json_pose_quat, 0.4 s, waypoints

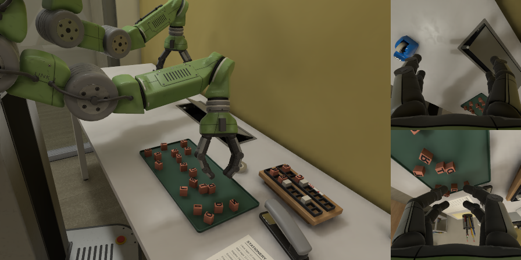R 431 -197 88, -3 -46 -89, 100 -9 1, 28, tips 18 -22 146, 18 22 147, -18 22 147, -18 -22 147. L 409 422 162, 0 0 -100, 87 -50 0, 126, tips 18 74 147, 18 -74 147, -18 -74 147, -18 74 147. Base. Camera 233 -717 504, 21 85 -48, 98 -21 6
{"right": {"position": [0.431, -0.197, 0.088], "rotation": [0.165, 0.717, 0.655, -0.170], "gripper": 0.028, "thumb": [0.018, -0.022, 0.146], "index": [0.018, 0.022, 0.147], "middle": [-0.018, 0.022, 0.147], "ring": [-0.018, -0.022, 0.147]}, "left": {"position": [0.409, 0.422, 0.162], "rotation": [0.000, 0.866, 0.499, -0.001], "gripper": 0.126, "thumb": [0.018, 0.074, 0.147], "index": [0.018, -0.074, 0.147], "middle": [-0.018, -0.074, 0.147], "ring": [-0.018, 0.074, 0.147]}, "base": [0.000, 0.000, 0.000]}

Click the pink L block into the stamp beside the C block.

{"right": {"position": [0.345, -0.188, 0.060], "rotation": [0.148, 0.757, 0.609, -0.185], "gripper": 0.027, "thumb": [0.018, -0.021, 0.147], "ring": [-0.018, -0.021, 0.147]}, "left": {"position": [0.409, 0.421, 0.162], "rotation": [0.000, 0.867, 0.499, -0.001]}}
